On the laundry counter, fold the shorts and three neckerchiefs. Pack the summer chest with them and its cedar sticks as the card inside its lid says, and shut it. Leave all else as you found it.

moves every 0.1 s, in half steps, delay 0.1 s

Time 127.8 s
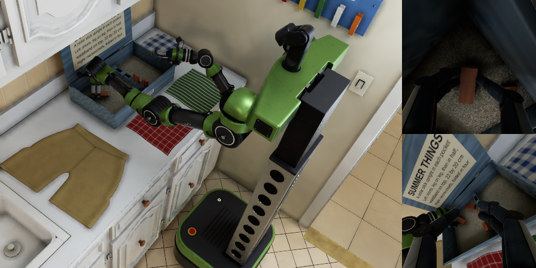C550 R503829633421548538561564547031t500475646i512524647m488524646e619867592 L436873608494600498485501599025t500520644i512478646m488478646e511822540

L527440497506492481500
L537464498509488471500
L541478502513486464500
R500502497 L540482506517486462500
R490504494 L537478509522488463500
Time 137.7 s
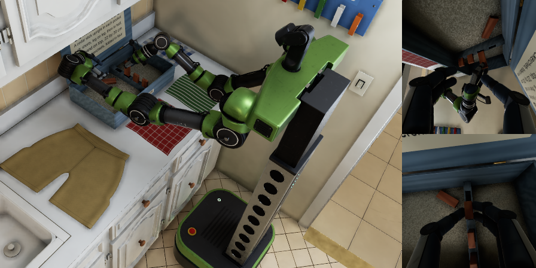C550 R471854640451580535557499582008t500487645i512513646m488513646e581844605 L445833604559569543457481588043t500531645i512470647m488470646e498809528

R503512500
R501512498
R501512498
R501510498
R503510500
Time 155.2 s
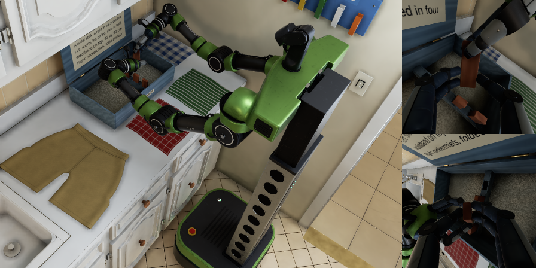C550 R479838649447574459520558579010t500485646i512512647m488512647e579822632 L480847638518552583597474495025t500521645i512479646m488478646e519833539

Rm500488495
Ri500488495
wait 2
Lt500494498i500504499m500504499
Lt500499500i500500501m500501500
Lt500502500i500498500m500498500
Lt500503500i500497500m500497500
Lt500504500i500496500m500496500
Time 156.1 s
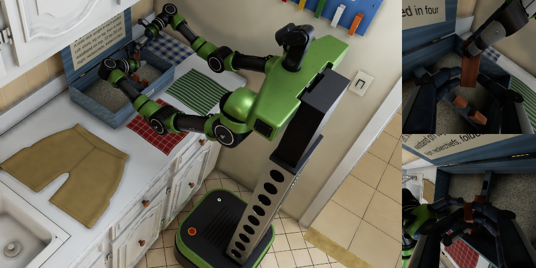C550 R479838649447574459520558579008t500486645i512512646m488512647e579822632 L480847638518552583597475495029t500523646i512477646m488477646e519833539

Li500497500
Lt500503500
Lt500502500i500498500
Lt500505500i500496500m500496500
Li500496500
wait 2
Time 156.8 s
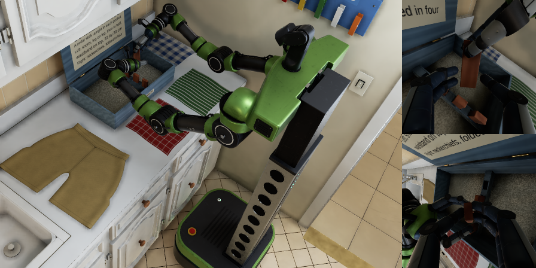C550 R479838649447574459520558579008t500486645i512512646m488512647e579822632 L480847638518552583597474495043t500531646i512471646m488471646e519833539

L501496490t500502500i500498500m500498500
L500484476
L494476458500498500500t500504500i500496500m500496500
L485474441500492500500
R497500497503502500500 L474480435500484500500t500506500i500494500m500494500
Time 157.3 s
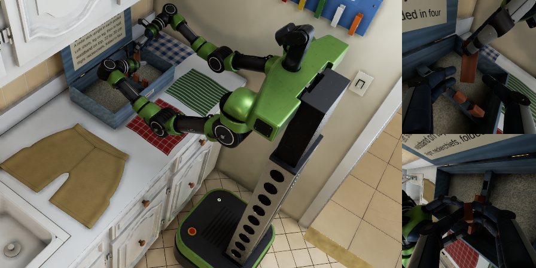C550 R479838649447574459520558579008t500486645i512512646m488512647e579822632 L479843633517552584597475496050t500534646i512468646m488467646e520836535

R489500498507504501500 L470488434500472500500
R477500499514508502500 L466496438500464500500t500506500i500493500m500493500
R464500498523514501500 L465502440500460500500
R459500496528516501500 L466506441500460500500t500506500i500493500m500493500
R459500496530518502500 L466510441500460500500t500505500
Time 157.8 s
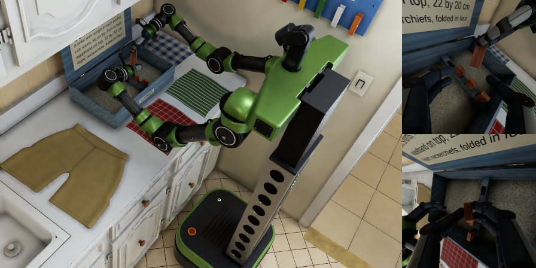C550 R473838649444578472526549584008t500486644i512512646m488512647e577823629 L471842619495553585594475521065t500541646i512460647m488460646e525847525

R460500497530518502500 L470510450503462500500t500505500i500495500m500495500
R463502497530520502500 L475510459502468501500
R466504497531520501500 L484508473500478500500
R469506496531518501500t500512495m500487494 L492504485
R473506495531518501500 L500502494500496500500
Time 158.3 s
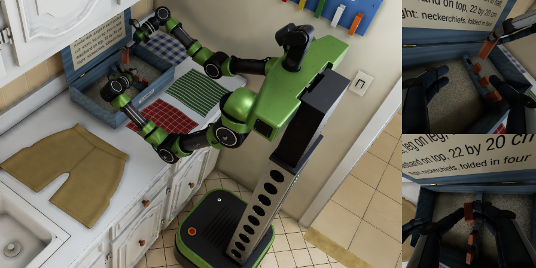C550 R465839649441581498537529588008t500486645i512512646m488512646e574825622 L465844611478553582588474540074t500546646i512455647m488455646e531854518

R476506495531518501500 L501500498
R480506493530518502500
R484506494530518502500
R488512492528518501500
R491518492523514501500
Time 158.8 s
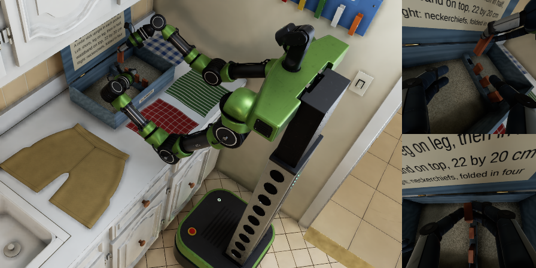C550 R460840649442578524549509587008t500486645i512512646m488512646e573830615 L465844611477552582588475541074t500546646i512455647m488455646e531854518

R495534493518512500500
R495550496514508502500
R498560496511506502500
R498556496510504501500
R501540496
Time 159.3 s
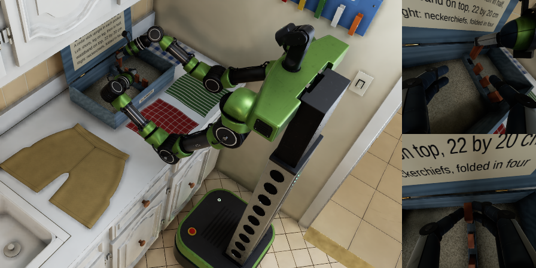C550 R458850648444574537554500584008t500486645i512512646m488512646e575835610 L465844611477552582588475541074t500546646i512455647m488455646e531854518

R501522498503502500500
hold
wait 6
L502500501
hold
hold
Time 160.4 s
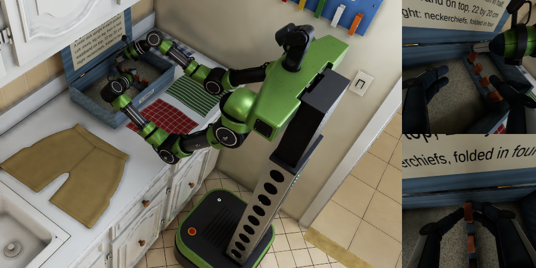C550 R458853648444574538555499583008t500486645i512512646m488512646e576836609 L465844611477552582588474541074t500546646i512455647m488455646e531854518

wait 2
R503502500
R502504501
R502506501
R503508500
R501508498
R501510498
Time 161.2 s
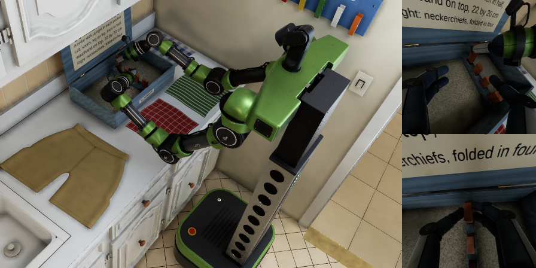C550 R458854648444574538555499583008t500486645i512512646m488512646e576836609 L465844611477552582588475541074t500546646i512455647m488455646e531854518

R501512498
R503512500
R503512500
R503510500
R501512498
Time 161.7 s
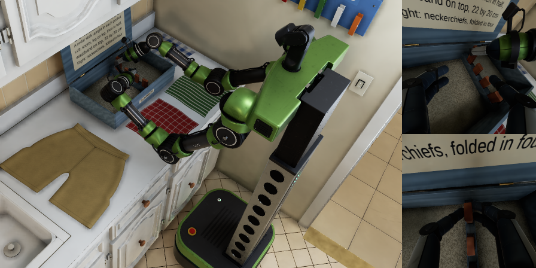C550 R458856648444574538555499583008t500486645i512512646m488512646e576837609 L465844611477552582588475541074t500546646i512455647m488455646e531854518

R501512498
R501512498
R503512500
R503512500
R503510500
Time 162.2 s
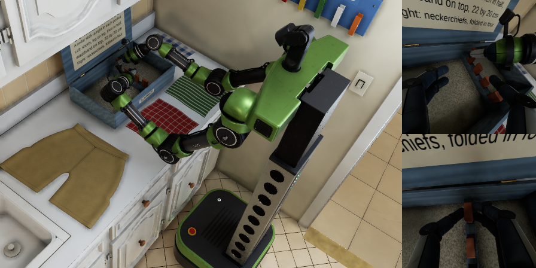C550 R458859648444574538555499583008t500486645i512512646m488512646e577838609 L465844611477552582588475541074t500546646i512455647m488455646e531854518

R501510498
R501510498
R501512498
R503512500
R503512500
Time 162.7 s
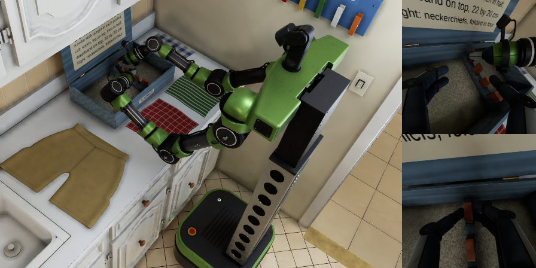C550 R458861648444574538555499583008t500486645i512512646m488512646e577838608 L465844611477552582588475541074t500546646i512455647m488455646e531854518

R503512500
R501512498
R501512498
R501512498
R503510500
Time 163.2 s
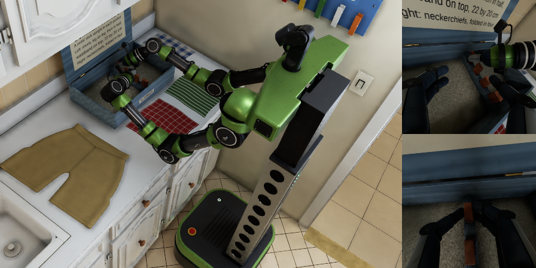C550 R458864648444574538555499583008t500486645i512512646m488512646e577838608 L465844611477552582588475541074t500546646i512455647m488455646e531854518

R503508500
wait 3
Rt500509497i500491497m500490497
Rt500503499i500497499m500497499
Rt500499500i500501500m500501500
Rt500498500i500502500m500502500
R501502498t500497500i500503500m500503500
